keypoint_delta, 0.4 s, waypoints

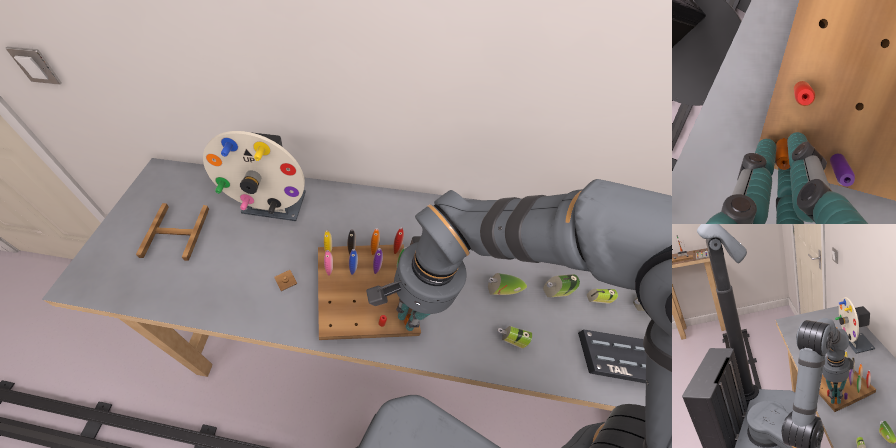R 145 625 246, 0 100 -1, -88 0 48, 13. Base. Camera 668, 0 79 61, 100 0 0

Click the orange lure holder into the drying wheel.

R494477503489501506512501494
